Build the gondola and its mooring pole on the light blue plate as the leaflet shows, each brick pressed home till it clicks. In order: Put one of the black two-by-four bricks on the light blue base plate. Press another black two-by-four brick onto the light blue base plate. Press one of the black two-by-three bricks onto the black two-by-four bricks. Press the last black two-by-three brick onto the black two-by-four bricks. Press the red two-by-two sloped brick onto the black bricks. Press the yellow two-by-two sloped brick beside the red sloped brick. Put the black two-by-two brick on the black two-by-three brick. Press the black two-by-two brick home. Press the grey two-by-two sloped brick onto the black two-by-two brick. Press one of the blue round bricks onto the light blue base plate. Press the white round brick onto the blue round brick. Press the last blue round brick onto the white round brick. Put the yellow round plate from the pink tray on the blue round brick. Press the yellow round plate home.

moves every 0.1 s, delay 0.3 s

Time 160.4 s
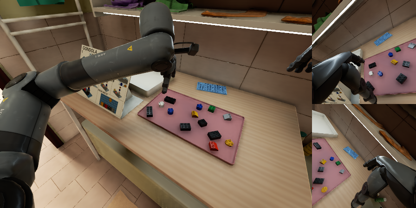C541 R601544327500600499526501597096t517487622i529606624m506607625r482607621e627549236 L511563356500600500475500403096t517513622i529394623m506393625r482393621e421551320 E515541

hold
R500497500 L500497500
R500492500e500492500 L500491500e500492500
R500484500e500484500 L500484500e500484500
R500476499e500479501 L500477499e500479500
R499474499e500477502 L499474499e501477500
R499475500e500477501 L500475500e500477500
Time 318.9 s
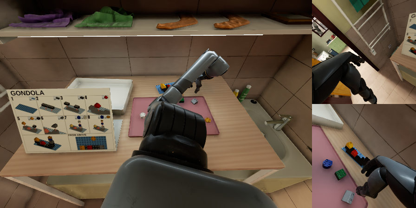C545 R561627408499600500454499589042t517517624i526576625m506576625r487540567e505601342 L373562243500600500596500473096t517513622i529394623m506393625r482393621e408550153 E425545

R501513497
R500506499
R500502500
hold
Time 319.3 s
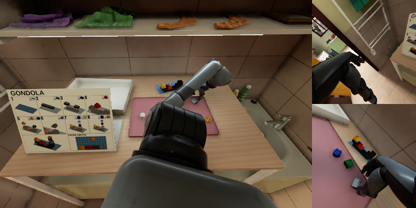C545 R563635403500600500452500588042t517517624i526576625m506576625r487540567e506604339 L373562243500600500596500473096t517513622i529394623m506393625r482393621e408550152 E425545

hold
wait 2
R502506500
R503511500
R502514500
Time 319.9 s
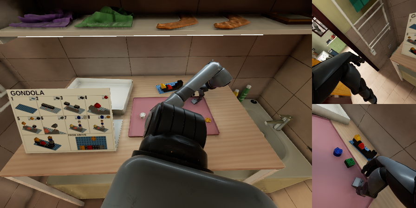C545 R563636403500600500453500588042t517517624i526576625m506576625r487540567e506604339 L373562243500600500596500473096t517513622i529394623m506393625r482393621e408550152 E425545

R501515500
R501512500
R500508500
R500505500
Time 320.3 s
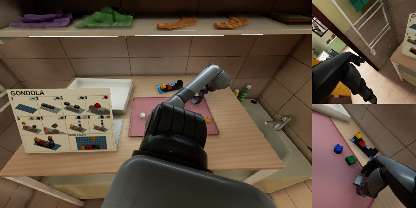C545 R564641403500600500453500588042t517517624i526576625m506576625r487540567e507605338 L373562243500600500596500473096t517513622i529394623m506393625r482393621e408550152 E425545

R500503499
hold
R500500500
hold
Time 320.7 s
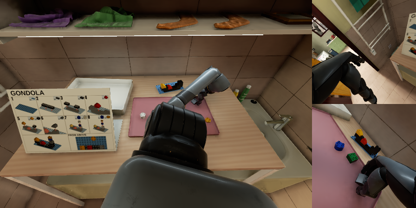C545 R564644403500600500453500588042t517517624i526576625m506576625r487540567e507607336 L373562243500600500596500473096t517513622i529394623m506393625r482393621e408550152 E425545

hold
Rt500503500i500497500m500497500
Rt500505500i499494500m500495500
Rt500505500m500495500
Rt500505500i499494500m500494500
Rt500505500i499494500m500495500
Rt500505500i499494500m500494500
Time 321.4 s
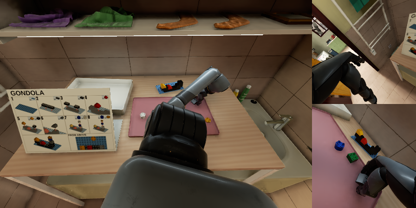C545 R564644403500600500453500588035t517521624i526572625m506572625r487540567e507607336 L373562243500600500596500473096t517513622i529394623m506393625r482393621e408550152 E425545

Rt500505499i500497499m500497499
Rt501517496i499492498m500493497r500500498
Rt502527491i499488496m500489495r500500497
Rt503529490i499486496m500487495
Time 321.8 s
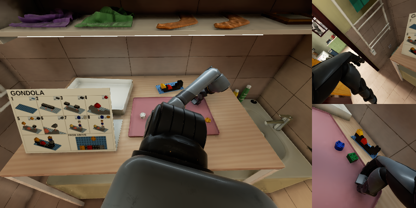C545 R564644403500600500453500588028t517523624i525567625m506568625r487540567e507607336 L373562243500600500596500473096t517513622i529394623m506393625r482393621e408550152 E425545

Rt503530490i499484495m500485494r500500497
R499498501t503529490r500500497
R497495505500501500500r500500497
R493486513500502500500r500500497
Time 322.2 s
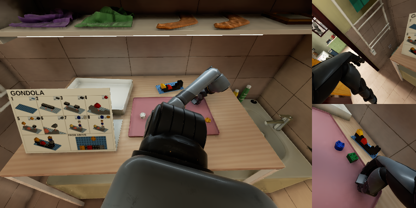C545 R564644403500600500453500588026t517525623i525567625m506568625r487540564e507607336 L373562243500600500596500473096t517513622i529394623m506393625r482393621e408550152 E425545

R488478522500503500500e493488511
R482470534500505500500t504529490r500501497e492482516
R477465545500506500500e493478518
R474465551501507499500
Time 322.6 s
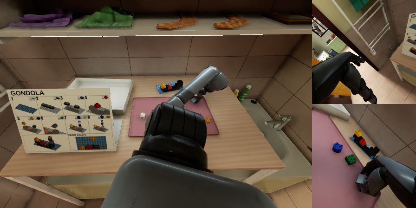C545 R562640407500600500454500589026t516525624i525567625m506567625r487540560e506604339 L373562243500600500596500473096t517513622i529394623m506393625r482393621e408550152 E425545

R474471551501507499500r500501499
R476481545501506500500
R480489538501505500500
R486497527501503500500
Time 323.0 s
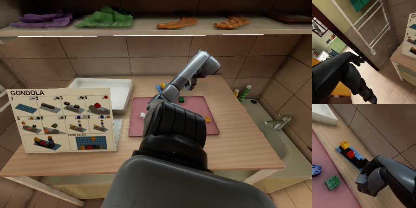C545 R553626426500600500463500593026t517525624i525567625m506567625r487541557e504594346 L373562243500600500596500473096t517513622i529394623m506393625r482393621e408550152 E425545

R492503515501502500500
R497509506
R499512502
R500511500
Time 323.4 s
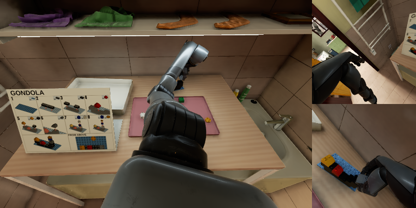C545 R545622441500600500469501595026t517525624i525567625m506567625r487542557e505589350 L373562243500600500596500473096t517513622i529394623m506393625r482393621e408550152 E425545

R500507500
hold
hold
hold
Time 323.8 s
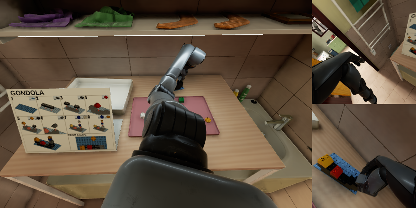C545 R545626442500600500469500595026t517525624i525567625m506567625r487542557e505590349 L373562243500600500596500473096t517513622i529394623m506393625r482393621e408550152 E425545

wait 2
R500501499499501501500
R500502498499502502500
R501502499499501502500
R500501499499501501500
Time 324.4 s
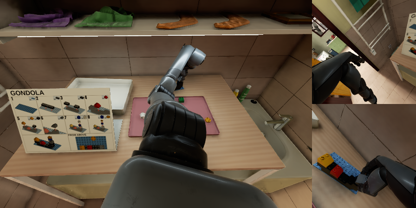C545 R545627442500600500469500595026t517525624i525567625m506567625r487542557e505590349 L373562243500600500596500473096t517513622i529394623m506393625r482393621e408550152 E425545

hold
hold
R500500500
hold
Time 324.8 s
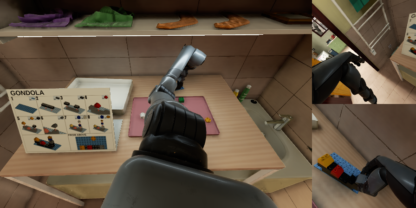C545 R544628441498600499471501596026t517525624i525567625m506567625r487542557e505590349 L373562243500600500596500473096t517513622i529394623m506393625r482393621e408550152 E425545

hold
R501501500
hold
R500501501
R500501501
R500501501
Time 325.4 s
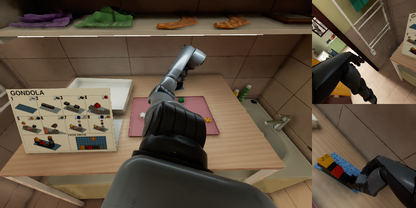C545 R545628441498600499471501596026t517525624i525567625m506567625r487542557e506590349 L373562243500600500596500473096t517513622i529394623m506393625r482393621e408550152 E425545

R500502501
R501503501
R501504500
R500507500
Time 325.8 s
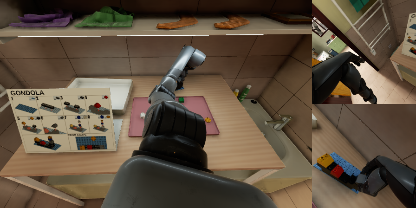C545 R545628442498600499471501596026t517525624i525567625m506567625r487542557e506590349 L373562243500600500596500473096t517513622i529394623m506393625r482393621e408550153 E425545

R500510500
R500512500
R500514500
hold
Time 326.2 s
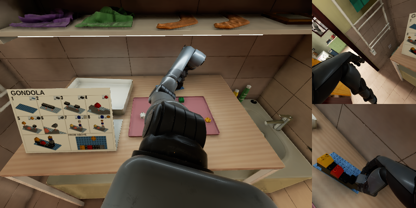C545 R545628442498600500472500596025t517525624i525567625m506567624r487542557e507590350 L373562243500600500596500473096t517513622i529394623m506393625r482393621e408550153 E425545

hold
R499511500
R499508500
R499506500
R500505500
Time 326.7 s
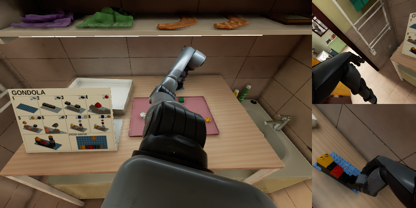C545 R545629443498600500472499596025t517525623i525567625m506567624r487542557e507590350 L373562243500600500596500473096t517513622i529394623m506393625r482393621e408550154 E425545

R500505500
hold
hold
hold
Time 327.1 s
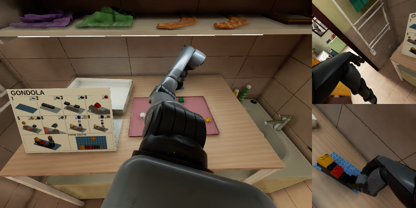C545 R545628442498600499471500596025t517525624i525567625m506567624r487542557e507590349 L373562243500600500596500473096t517513622i529394623m506393625r482393621e408550153 E425545

hold
R500503501
R500501502
hold
R499501500
R498501497
R499501496
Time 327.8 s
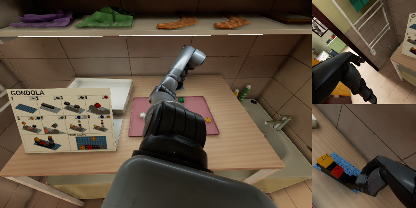C545 R545628443498600499471501596025t517525624i525567625m506567624r487542557e507590349 L373562243500600500596500473096t517513622i529394623m506393625r482393621e408550152 E425545

R502501498
R503501500
R502501502
R501502503
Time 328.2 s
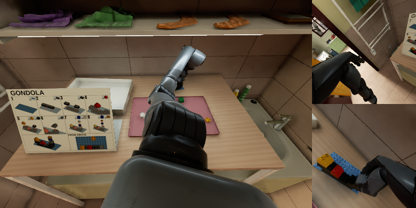C545 R545628442498600499471501596025t517525624i525567625m506567624r487542557e506590349 L373562243500600500596500473096t517513622i529394623m506393625r482393621e408550153 E425545

R499503501e498497501
R499504500
R499507500
R499511500
